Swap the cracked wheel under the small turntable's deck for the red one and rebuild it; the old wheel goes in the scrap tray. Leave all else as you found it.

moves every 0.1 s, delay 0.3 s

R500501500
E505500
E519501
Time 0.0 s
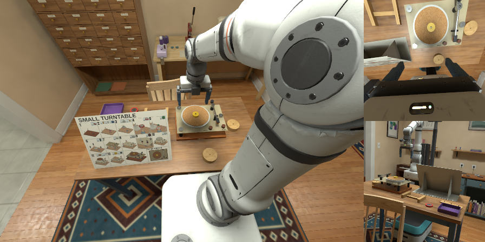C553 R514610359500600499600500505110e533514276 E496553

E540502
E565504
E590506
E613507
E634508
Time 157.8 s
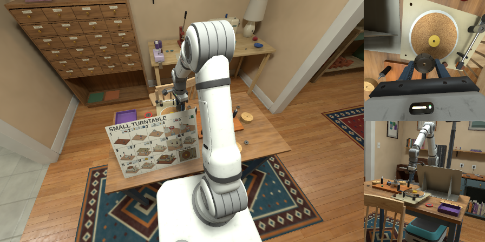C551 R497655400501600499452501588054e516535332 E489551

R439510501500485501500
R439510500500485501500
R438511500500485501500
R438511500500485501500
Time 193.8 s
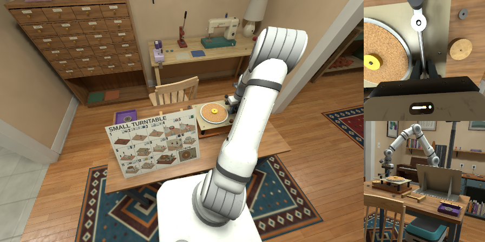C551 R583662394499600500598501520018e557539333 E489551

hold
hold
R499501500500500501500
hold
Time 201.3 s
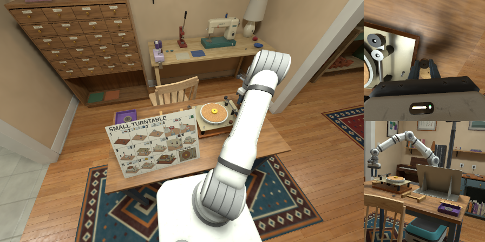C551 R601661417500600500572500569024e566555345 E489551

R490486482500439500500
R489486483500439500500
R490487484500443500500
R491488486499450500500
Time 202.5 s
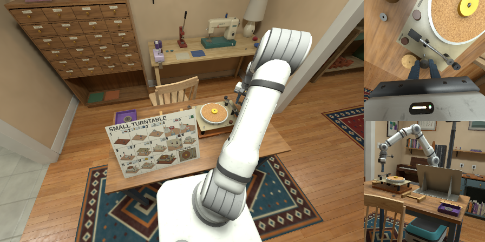C551 R592649402500600500419500559024e559539333 E489551

hold
R501501500
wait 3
R500511501
R500521501
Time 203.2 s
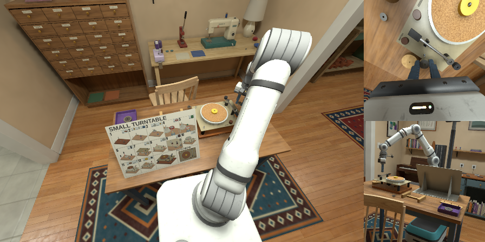C551 R592649403500600500420500559024e559539333 E489551

R500525501
R500520500
R500512499
hold
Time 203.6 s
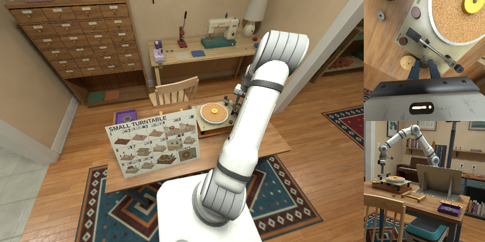C551 R592656403500600500420500559024e560542335 E489551

hold
hold
R500501500
R500502501
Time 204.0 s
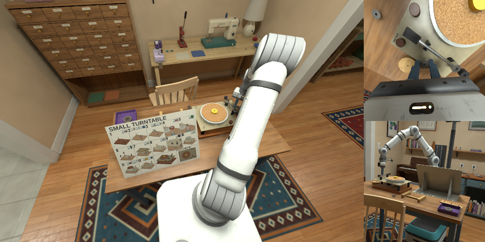C551 R592659403500600500420500559024e561543337 E489551

R500504501
R500506500
R500506499
R500504500
hold
R500502500
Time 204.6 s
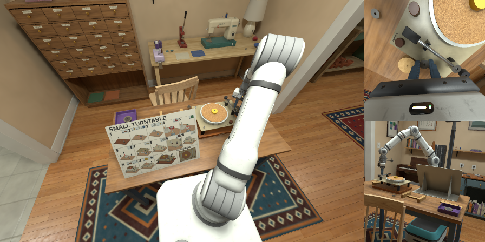C551 R592660403500600500420500559024e561544337 E489551

hold
R500501500
R500501500
R500504500
R500507500
R500508500
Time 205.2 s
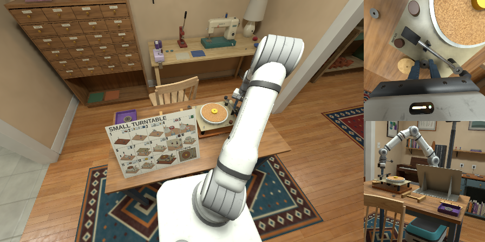C551 R592661403500600500420500559024e561544337 E489551

R500507500500504500500
R500504500500523500500
R501502500501544500500
R501502500501556500500
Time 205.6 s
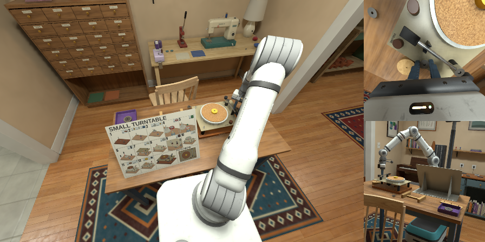C551 R592663403500600500421500561024e562545338 E489551

R501502500500558500500
R501502500500559501500
R501502500501559500500
R501502500501558500500
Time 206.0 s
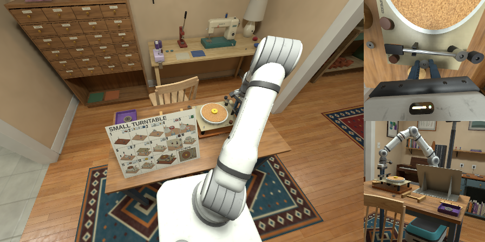C551 R592663403500600500480500598024e562545339 E489551

R500502499501558500500
R500502499501558500500
R500502499501558500500
R500502499501559500500
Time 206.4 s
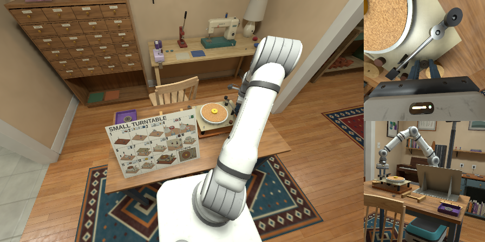C551 R592663403500600500560500580024e562545338 E489551

R500502499501559501500
R500502499501558501500
R500502499500558500500
R500502499500558501500
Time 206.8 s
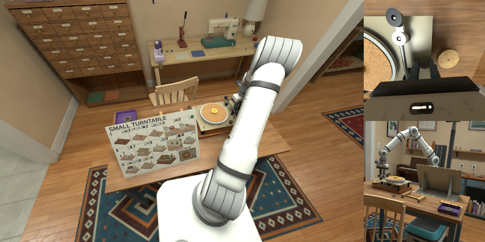C551 R592663403500600500600500508024e562545338 E489551

R499502499500558501500
R499502500500559501500
R499502500500559501500
R499502500500558501500
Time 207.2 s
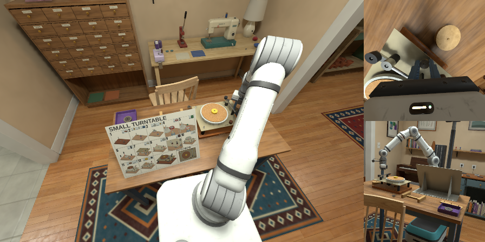C551 R592663403500600500573500431024e562545338 E489551

R499502500501558501500
R499502500501558501500
R499502500501558501500
R499502500501558501500
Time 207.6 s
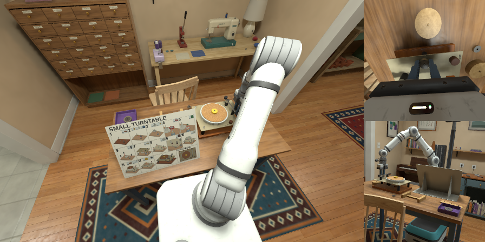C551 R592664403501600500497500400024e561545339 E489551

R500502500501559501500
R500502501501559500500
R500502501501558500500
R500502501501558500500
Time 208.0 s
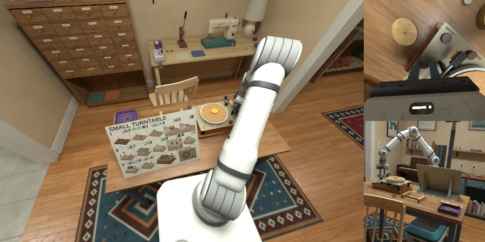C551 R592664403500600500423500436024e562545339 E489551

R500502501501555500500
R500502501501535500500
R500502501501514500500
hold
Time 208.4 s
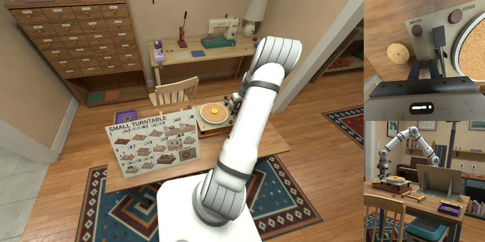C551 R592664403500600500401500513024e562545339 E489551

hold
R500502501501499500511
hold
hold
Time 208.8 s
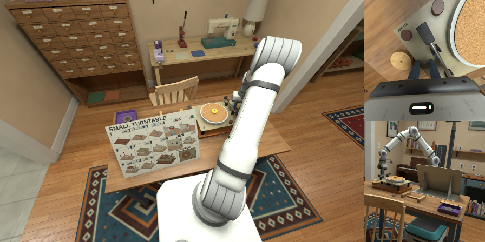C551 R592664403500600500403500526024e562545339 E489551

hold
R500500499500496500500
R500500500500475500500
R500501500500452500500
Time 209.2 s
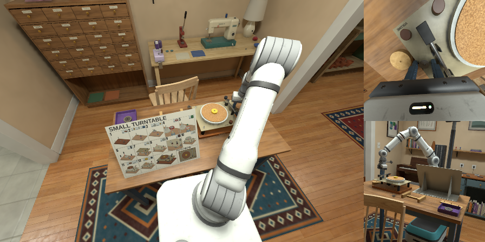C551 R592664403500600500403500525035e562545339 E489551

R500501500500440499500
R500501500500438499500
R500501500500438500500
R500501500499438500500
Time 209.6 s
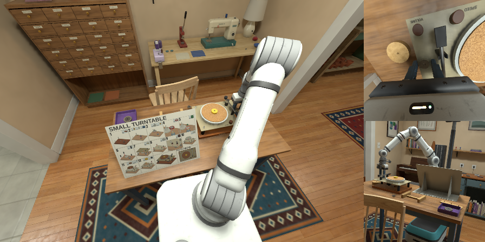C551 R592664403500600500405500469035e562545339 E489551

R500501499499438500500
R500501500500438500500
R500501500500438500500
R500501500500438499500
